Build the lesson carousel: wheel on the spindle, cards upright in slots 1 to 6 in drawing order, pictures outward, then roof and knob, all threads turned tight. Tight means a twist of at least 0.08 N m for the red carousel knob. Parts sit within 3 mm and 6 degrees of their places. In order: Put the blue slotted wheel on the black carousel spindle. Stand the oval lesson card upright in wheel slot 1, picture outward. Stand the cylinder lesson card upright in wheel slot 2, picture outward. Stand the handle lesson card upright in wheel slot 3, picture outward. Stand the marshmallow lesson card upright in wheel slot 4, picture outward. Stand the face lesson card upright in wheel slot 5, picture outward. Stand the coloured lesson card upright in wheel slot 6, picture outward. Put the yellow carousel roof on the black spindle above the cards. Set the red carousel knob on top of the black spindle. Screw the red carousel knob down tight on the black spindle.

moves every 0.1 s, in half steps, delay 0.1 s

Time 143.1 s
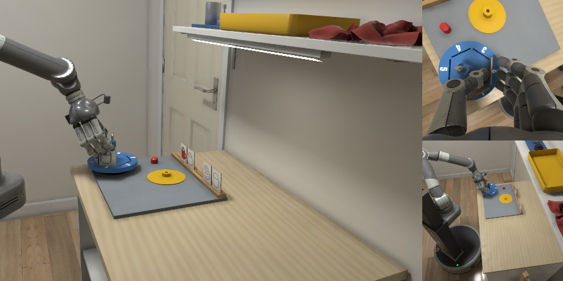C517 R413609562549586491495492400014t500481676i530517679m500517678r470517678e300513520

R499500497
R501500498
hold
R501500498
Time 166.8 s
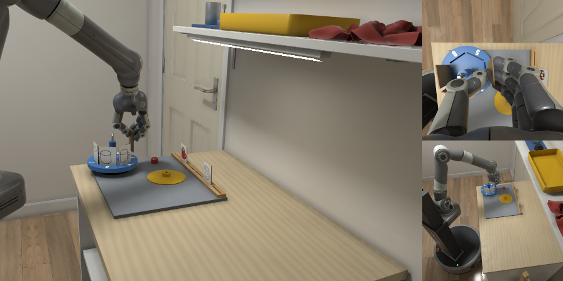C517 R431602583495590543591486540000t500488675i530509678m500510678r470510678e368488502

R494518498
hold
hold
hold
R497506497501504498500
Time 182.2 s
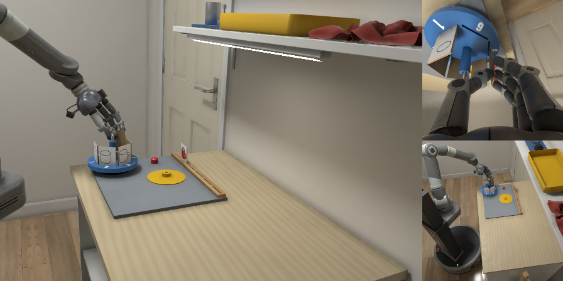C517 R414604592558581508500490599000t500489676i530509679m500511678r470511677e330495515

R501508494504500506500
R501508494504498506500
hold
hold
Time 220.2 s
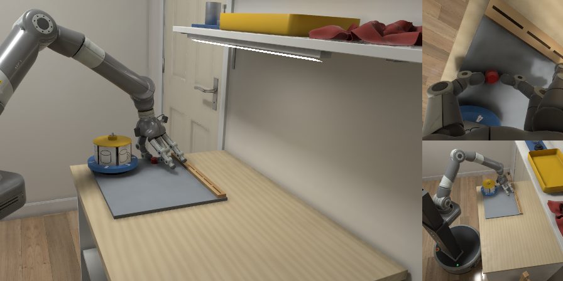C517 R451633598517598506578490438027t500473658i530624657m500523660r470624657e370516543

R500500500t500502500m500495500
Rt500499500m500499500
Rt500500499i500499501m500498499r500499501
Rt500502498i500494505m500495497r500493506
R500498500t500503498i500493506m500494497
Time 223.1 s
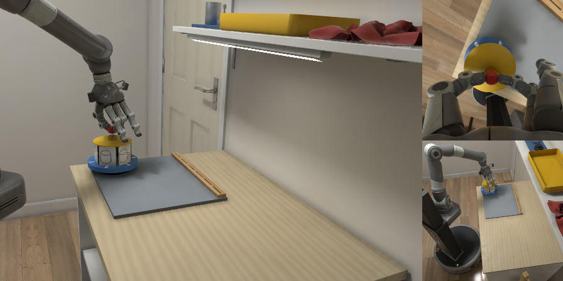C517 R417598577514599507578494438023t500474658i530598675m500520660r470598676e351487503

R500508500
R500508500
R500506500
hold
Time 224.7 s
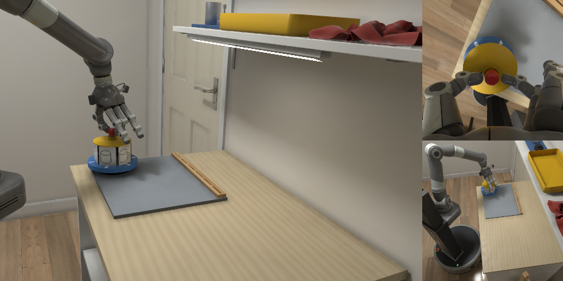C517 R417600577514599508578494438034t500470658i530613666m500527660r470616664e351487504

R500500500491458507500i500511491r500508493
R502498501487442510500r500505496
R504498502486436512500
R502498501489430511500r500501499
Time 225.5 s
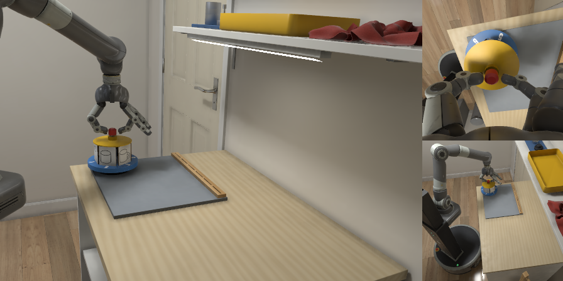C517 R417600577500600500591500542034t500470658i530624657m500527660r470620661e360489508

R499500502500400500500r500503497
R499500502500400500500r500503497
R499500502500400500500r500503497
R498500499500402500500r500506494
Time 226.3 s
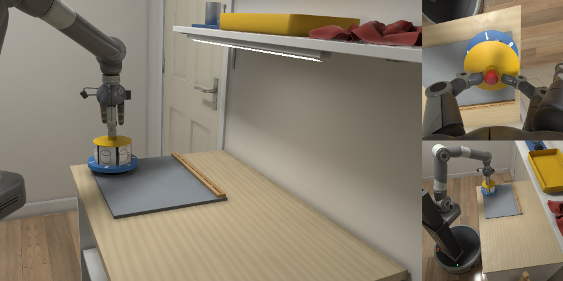C517 R416600578500600500451500587034t500470658i530624657m500527660r470619662e365488504

R498500499500404500500
R498500499500404500500
R499500497500404500500t500505500m500495500
R501500498500402500500
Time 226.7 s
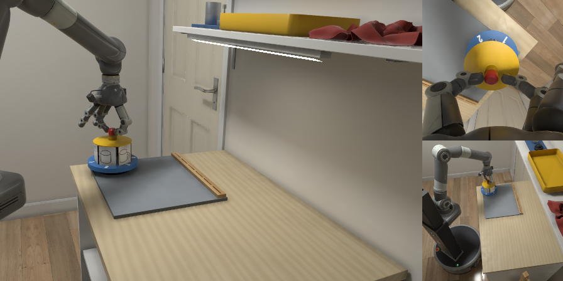C517 R416600577500600500408500539032t500471658i530624657m500526660r470619662e367488503

R501500498500410500500m500495500
R500500500500446500500t500498500m500495500
R497500501m500495500
Rt500500499m500499499
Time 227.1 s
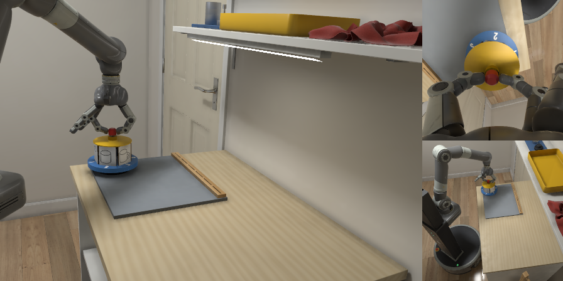C517 R416600577500600500400500496026t500471658i530624657m500520660r470619662e368488502

Rt500504498i500496504m500498498r500503497
R502500501500508500500t500506498i500493506m500496497r500499501e493500506
R499498502500540500500i500493506r500495504
R498498504500576500500t500505499i500492506m500494498r500494505
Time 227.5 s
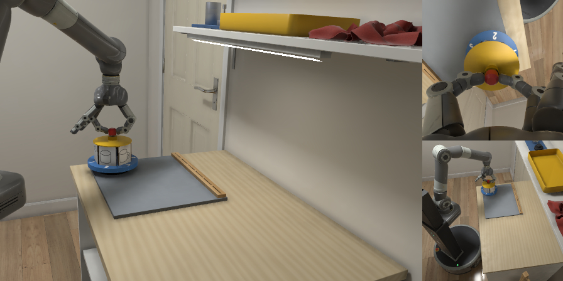C517 R416600577500600500400500510024t500473657i530619662m500520659r470616664e367488503

R499498502500594500500i500492506r500493505
R499498502498598499500i500492506
R499500502498598499500i500492505r500497502
R499500502500600500500i500492505
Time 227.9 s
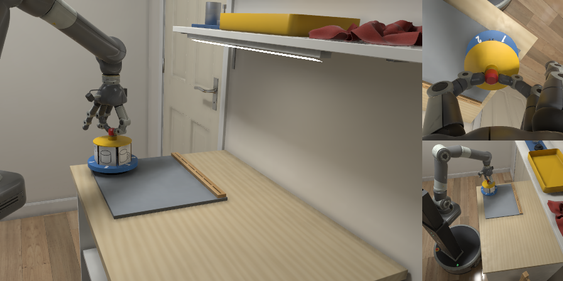C517 R416600578500600500442500581023t500473658i530608669m500520659r470607671e365488505

R500500500500600500500i500492505r500501499
R502500501500598500500i500492505
R502500501500598500500i500493504
R500500500500598500500
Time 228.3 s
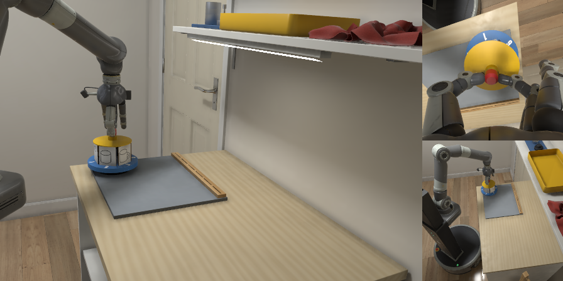C517 R417600578500600500506500600023t500474658i530601674m500520659r470603673e364489506

R500500500500598500500
R500500500500598500500
R500500500500598500500e483504510
R501500498500598500500i500498500
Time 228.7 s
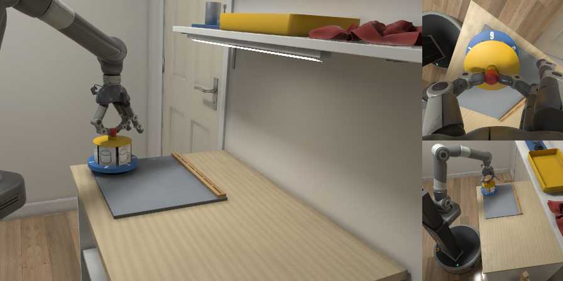C517 R417600578500600500580500560023t500474658i530598675m500520660r470603673e361489508

R499500497500598500500
R499500497500598500500i500498501
R498500499498600499500
R498500499498602499500
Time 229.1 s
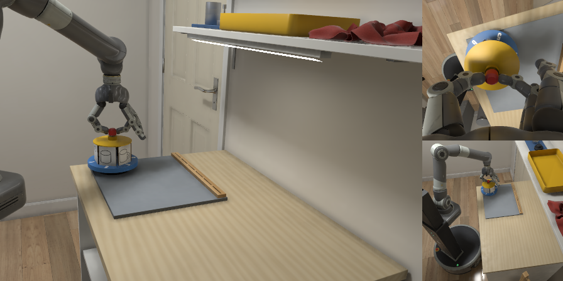C517 R417600577500600500600500497023t500474658i530596676m500520660r470603673e358490510

R498500499500602500500
R499500497500602500500e476506516
R499500497500604500500
R498500499500606500500
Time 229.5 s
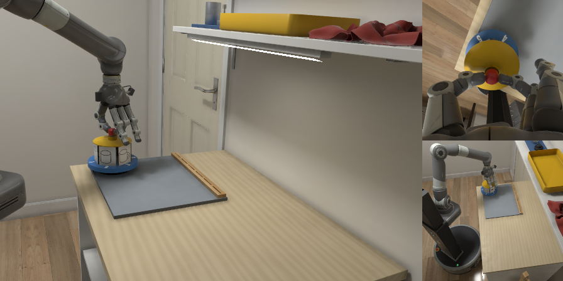C517 R417600577500600500558500419023t500474658i530596676m500521660r470603673e353491513

R498500499500608500500
R498500499500608500500
R498500499500608500500
R497500501498610499500
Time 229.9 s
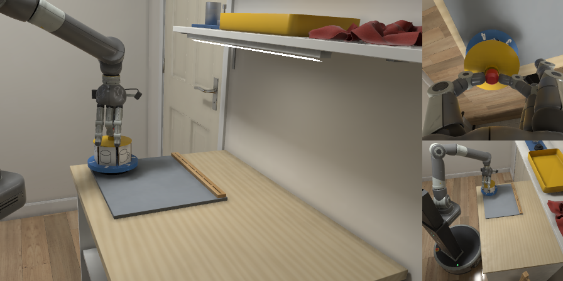C517 R416600577499600500477500403023t500474658i530596676m500520660r470603673e346494518

R497500501498596499500t500503499m500496499r500503498
R498500499501552498500t500501500m500499500r500501499
Rt500499500m500501500r500501500
R500500500500498500500t500497500m500503500
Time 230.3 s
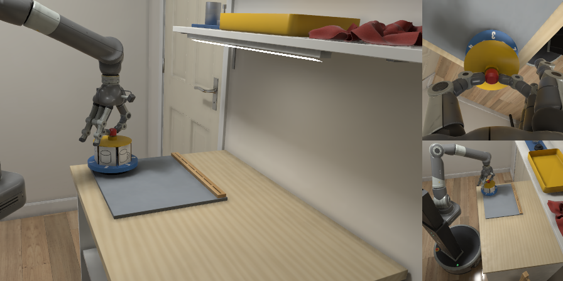C517 R416600577500600500446500416025t500473659i530596676m500521660r470601675e341497522

R500500500500482500500t500497500m500504500
R501500498500440500500t500496500m500505500
R503500497500404500500i500504498m500504500r500502499
R503500499500394500500t500499500i500512493m500503500r500509494
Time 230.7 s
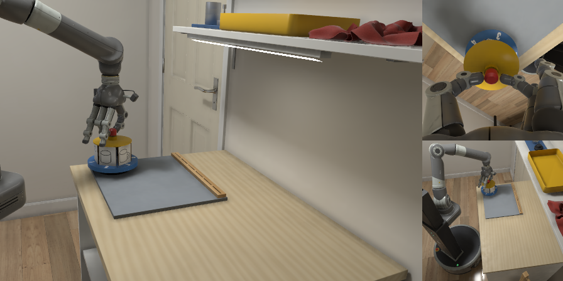C517 R416600576500600500485500401033t500470658i530596676m500526660r470604673e346494518

R502498501500392500500i500517490r500512491
R502498501500392500500i500516490r500512491
R504500502500394500500i500515489
R502500501500394500500i500512491
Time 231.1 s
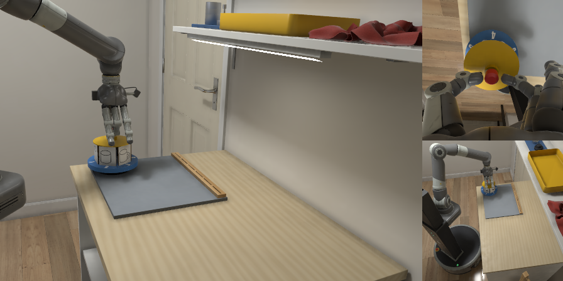C517 R417600577500600500572500430035t500469658i530617663m500527660r470614666e353491513

R501498503500396500500i500509493r500512490
R502500501500398500500i500505496
R501500503499398502500i500502498
R499500502499400502500
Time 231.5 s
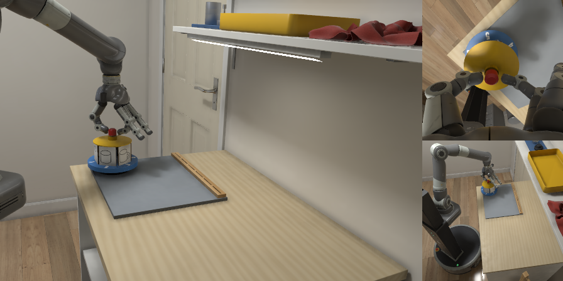C517 R417600577500600500600500504035t500470658i530624658m500527660r470623658e358490510

R499500502500402500500
R500500500500402500500
R500500500500402500500
R499500502500402500500
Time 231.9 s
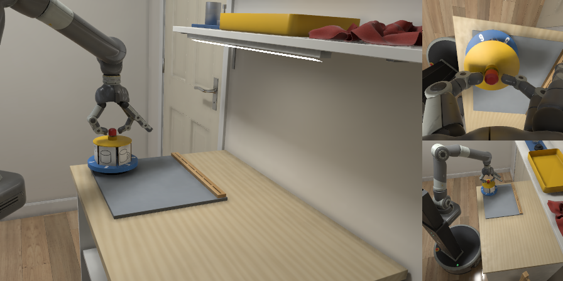C517 R417600578500600500576500565035t500470658i530625657m500527660r470624658e361489507

R497500501499402502500
R497500501499402502500
R499500502500402500500
R498498499500402500500
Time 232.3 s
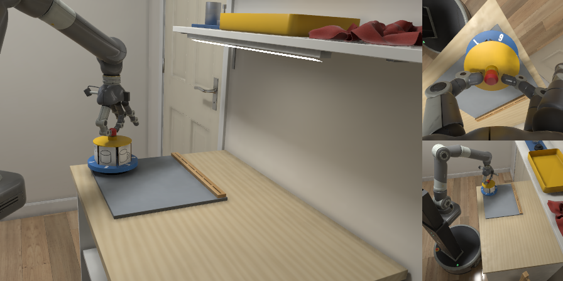C517 R417600578500600500508500600035t500470658i530625657m500527660r470624658e364489506

R498498499500402500500
R498500499500402500500e503498497
R498500499500404500500
R498500499500404500500
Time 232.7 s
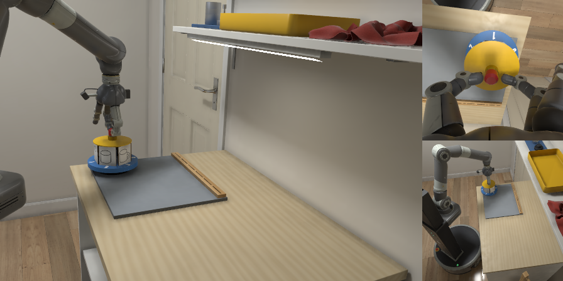C517 R416600578500600500437500577035t500470658i530625657m500527660r470624658e365488504

R501500498500402500500t500503500m500497500
R499500497500402500500t500506500m500495500
R498500499500402500500m500495500
R500500500500424500500t500499500m500495500
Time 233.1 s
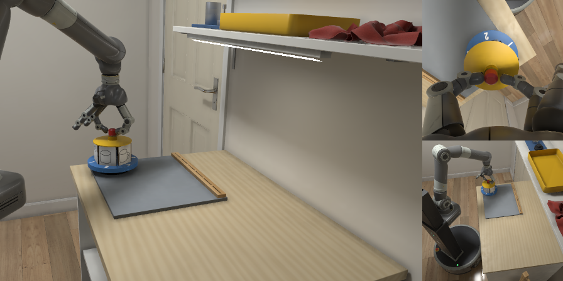C517 R416600577500600500400500504027t500473659i530625657m500523660r470624658e367488503

R499500502500466500500t500498499m500495500
R497500501m500495500
Rt500501499m500499499
Rt500504498i500497503m500498498r500499501
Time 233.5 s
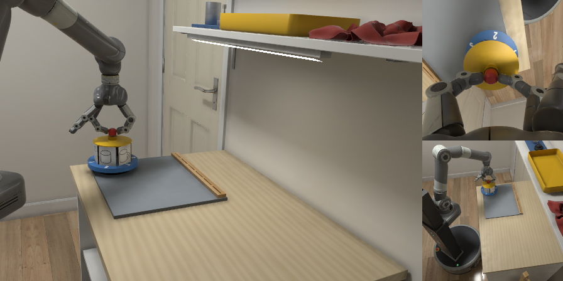C517 R416600577500600500400500496026t500471658i530625657m500520660r470624658e368488502

R502500501500524500500t500506498i500493506m500495497r500494505
R502500501500564500500i500493506r500490508
R499500502500592500500t500505499i500492506m500494498
R499500502500598500500i500492506r500492506
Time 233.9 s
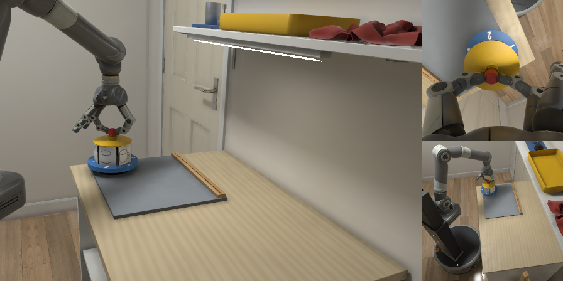C517 R416600578500600500412500547023t500473658i530616664m500519660r470615665e367488503

R500500500500598500500i500492506m500494498r500492505
R502500501500598500500t500505498i500492505r500492505
R502500501500598500500i500492505m500494497r500492505
R500500500500598500500i500492505r500492505
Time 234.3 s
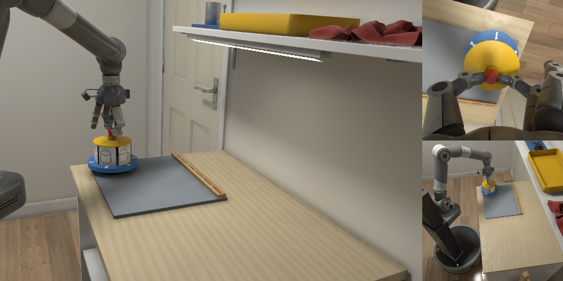C517 R417600578500600500469500595023t500473658i530607670m500519660r470606671e365488505

R500500500500598500500i500492505r500492505e485504511
R500500500500600500500
R500500500500598500500
R501500498500598500500
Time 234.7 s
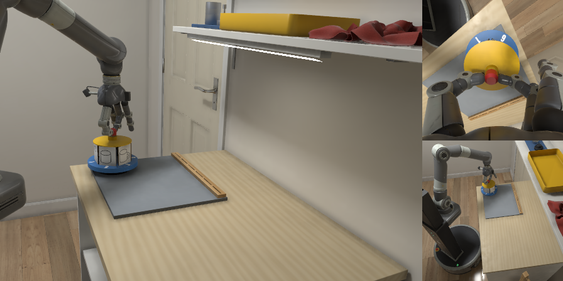C517 R417600578500600500536500593023t500473658i530600674m500519660r470599675e362489507

R500500500500598500500
R500500500500598500500
R501500498500598500500
R498500499500598500500
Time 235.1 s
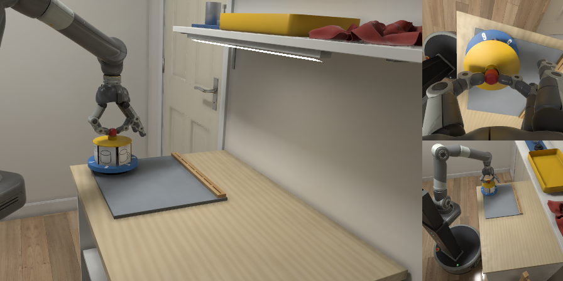C517 R417600577500600500591500542023t500473658i530600675m500520660r470599675e360489509

R498500499500600500500
R498500499500602500500
R498500499500602500500e477504512
R498500499500602500500
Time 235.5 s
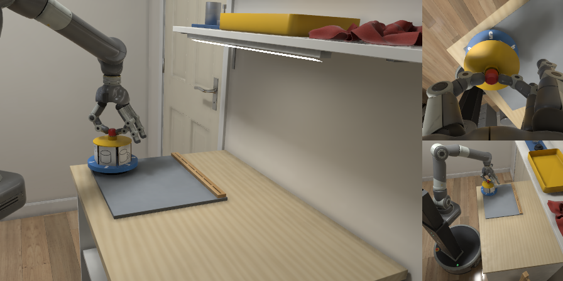C517 R417600577500600500594501465023t500474658i530600675m500520660r470599675e356490511

R498500499498602499500
R498500499500602500500
R498500499501602498500
R498500499500604500500
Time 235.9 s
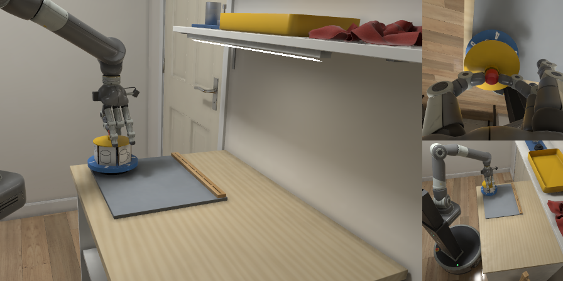C517 R417600577500600500531500405023t500474658i530600675m500520660r470599675e351492514

R497500501500608500500
R497500501498610499500e457520534
R497500501500610500500t500503499i500499500r500500499
R497500501500576500500t500502500m500497499r500500499
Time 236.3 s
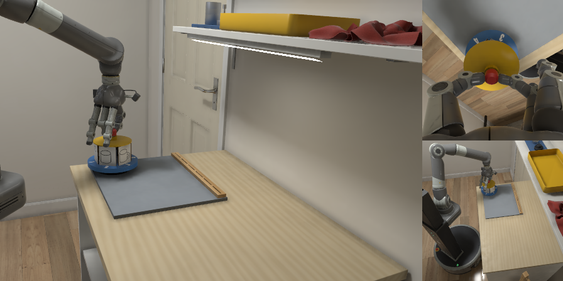C517 R416600577500600500451500413023t500474658i530599675m500520660r470598675e343496521

R498498499500528500500t500499500i500501500m500501500r500501500
R500500500500502500500t500498500i500501500m500502500r500501500
R500500500500494500500t500497500m500503500
R501500498500464500500t500496500m500504500
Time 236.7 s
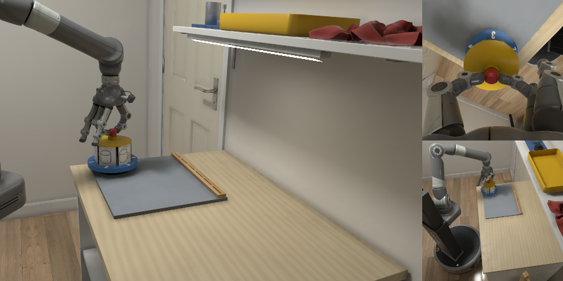C517 R416600577500600500447500415027t500472658i530600675m500522660r470599675e341497522

R503500499500420500500m500504500
R503500499500396500500t500499500i500509494m500504500r500509495
R503500499500392500500i500513492m500503500r500515491
R503498499500394500500t500501500i500514491r500515490
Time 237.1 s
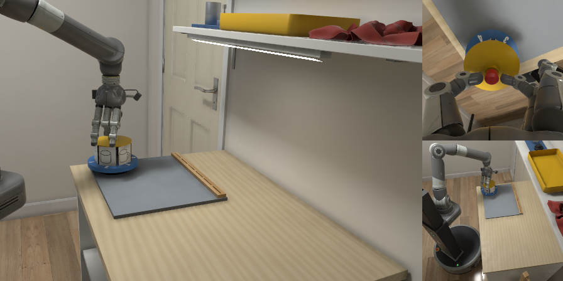C517 R416601577500600500516500401034t500469658i530607671m500526660r470607671e349492516

R504498502500396500500i500514490r500512491
R502500501500398500500i500511491r500510492
R500500500500398500500i500509492r500510492
R500500500500396500500i500506495
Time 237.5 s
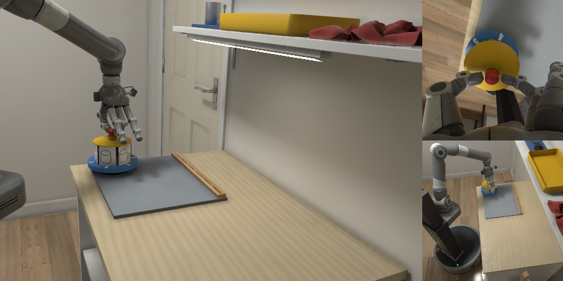C517 R417600577500600500588500453034t500470658i530622659m500527660r470623659e355490512

R501500503502398501500
R501500503500398500500r500501499
R500500500500400500500
R499498502499402502500
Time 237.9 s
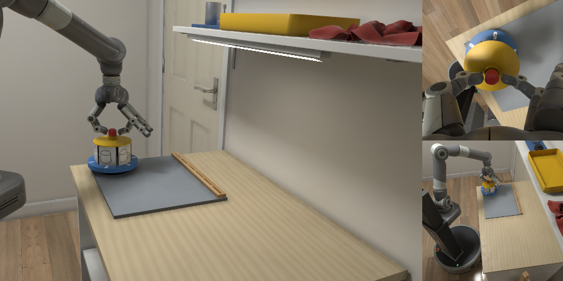C517 R417600577500600500595500530034t500470658i530625657m500527660r470623658e359489509

R499498502499402502500
R499500502500402500500r500502498
R499500502500402500500
R500500500500402500500
